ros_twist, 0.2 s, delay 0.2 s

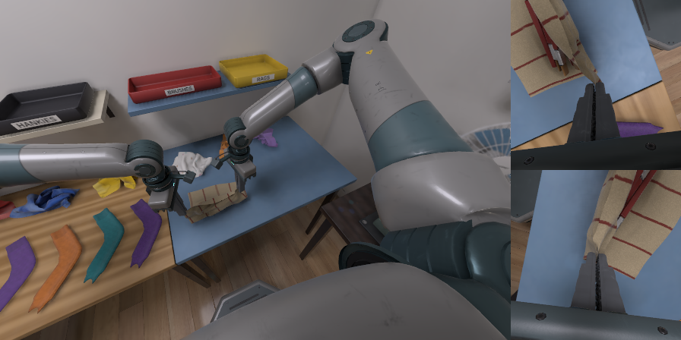R 504 -125 96, -1 4 -100, 97 22 0, 3. L 480 97 108, 0 0 -100, -96 27 0, 2. Base. Head -23 49. Camera 128 -30 650, 60 -25 -76, -38 -92 0

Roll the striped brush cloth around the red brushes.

right_twist: {linear: {x: -0.051, y: -0.004, z: -0.044}, angular: {x: -0.04, y: -0.02, z: 0.44}}
right_gripper: {position: 0.000}
left_twist: {linear: {x: -0.067, y: -0.007, z: -0.053}, angular: {x: 0.00, y: 0.00, z: -0.36}}
left_gripper: {position: 0.000}
cmd_vel: {linear: {x: 0.000, y: 0.000}, angular: {z: 0.00}}
head: {pan: 0.00, tilt: 0.00}
